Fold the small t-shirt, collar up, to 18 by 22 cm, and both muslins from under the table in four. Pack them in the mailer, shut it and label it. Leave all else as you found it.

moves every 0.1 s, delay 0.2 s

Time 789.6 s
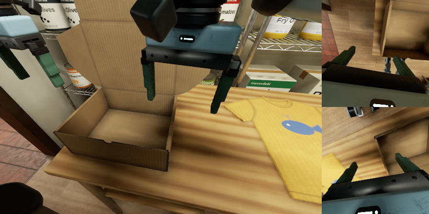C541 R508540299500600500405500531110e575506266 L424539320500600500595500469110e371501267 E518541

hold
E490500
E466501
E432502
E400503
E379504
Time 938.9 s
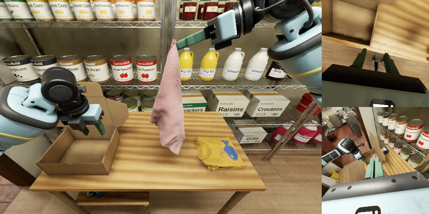C536 R510518346414542529532500595002e603548299 L437589331500598519600500503050e381573284 E500536

hold
hold
L503501502502503498500
L506501504505505496500e493497494
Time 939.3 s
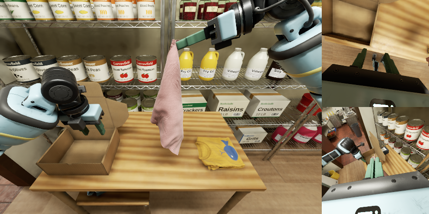C536 R510518346414542529532500595002e603548299 L437589331500598519600500503050e381573284 E500536

L508502506508508494500e488494490
L510502508510511493500e486494488
L512504508510512492500e487500487
L513503508511512491497
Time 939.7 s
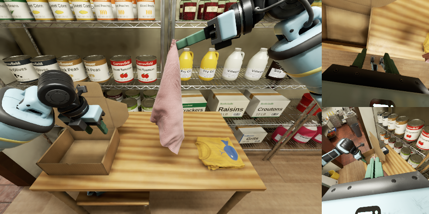C536 R510518346414542529532500595002e603548299 L440590334510595528599492491050e377571281 E500536

L513502508511512491500
L513502508511512491500
L512502508511512492500
L512502507511512492500
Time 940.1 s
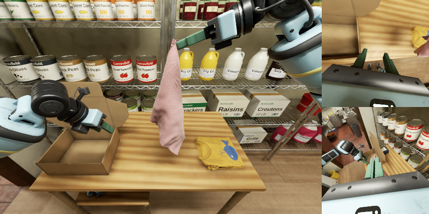C536 R510518346414542529532500595002e603548299 L446590337528588540594483471047e373574275 E500536

L513502507511512491500
L513502507511512491500
L512501507511512492500
L512502507510512492497
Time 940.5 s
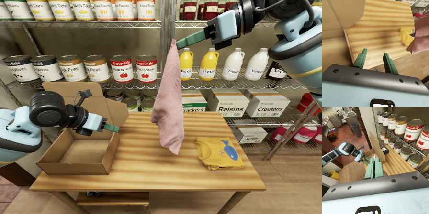C536 R510518346414542529532500595002e603548299 L451591340546576546585478452047e371578270 E500536

L513502506510513491500
L513502506511512491500
L512501506511512492500
L512501506511512492500
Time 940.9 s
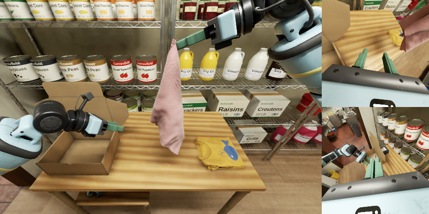C536 R510518346414542529532500595002e603548299 L456592343563562547571478434044e370582266 E500536

L512501505511512491500
L512502505511512491500
L512501505510512492500
L512501505511512492497
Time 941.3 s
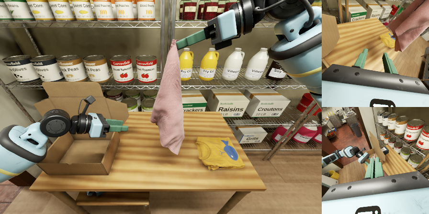C536 R510518346414542529532500595002e603548299 L461593345578546543555482419044e372588264 E500536

L512501505511512492500
L511502505511512492500
L511501504511512492500
L511501504511512492500
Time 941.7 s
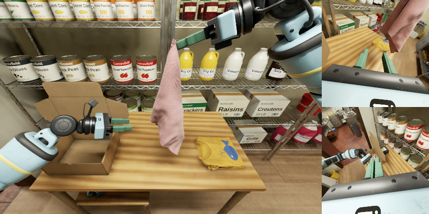C536 R510518346414542529532500595002e603548299 L466593348589529534538490408041e378596266 E500536

L509501503509510493500
L507501502506507495500
L503500501503503498500
L501500500501501499500
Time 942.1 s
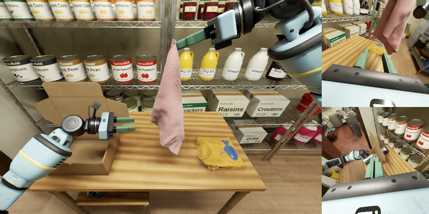C536 R510518346414542529532500595002e603548299 L470593349596516523524499403041e386603268 E500536

hold
hold
L503499500500502500497
L506498500500504500500
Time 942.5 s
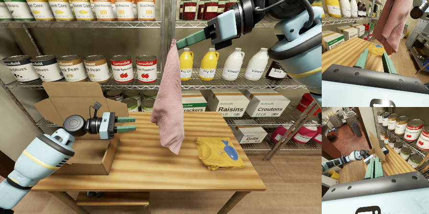C536 R510518346414542529532500595002e603548299 L470593349596515523523500403041e387603268 E500536

L510497501500506499497
L512496501500507498494
L515497500500508498500
L516497500501509498497
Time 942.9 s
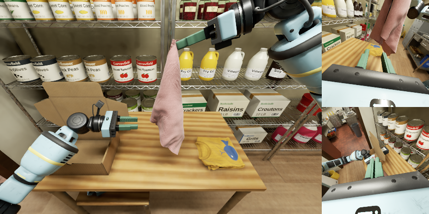C536 R510518346414542529532500595002e603548299 L474592349598513515515500401032e391603272 E500536

L517498500500509498500
L517498500500508499500
L519500499500505499500
L519501500
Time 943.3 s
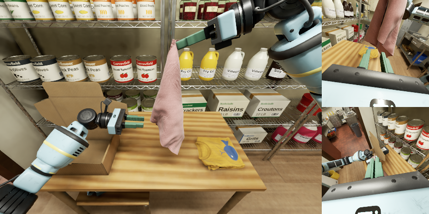C536 R510518346414542529532500595002e603548299 L481591349599511502502500400029e398603279 E500536

L517501500e507500505
L512500500
L506501500
hold
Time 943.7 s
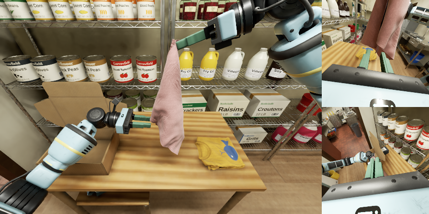C536 R510518346414542529532500595002e603548299 L488592349599510501501500400029e402603281 E500536

L500500500
hold
L500500500
L502500500
L505501500
L509501500
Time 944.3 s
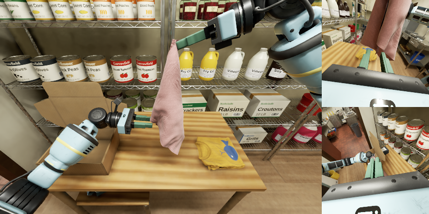C536 R510518346414542529532500595002e603548299 L489592349599510501501500400029e403603281 E500536

L511501500500500500497
L512500499500500500497
L512501499
L512501499
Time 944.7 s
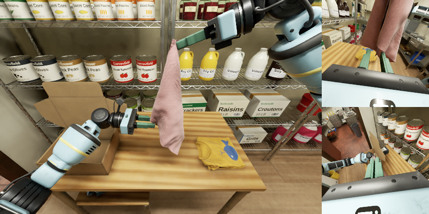C536 R510518346414542529532500595002e603548299 L493592349599510501501500400026e405604282 E500536

L512501500
L510500500
L507500500
hold
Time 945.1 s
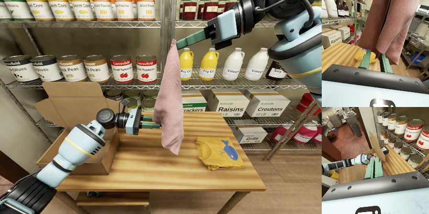C536 R510518346414542529532500595002e603548299 L498592349599510501501500400026e408604283 E500536

hold
hold
L500501500500500500486
hold
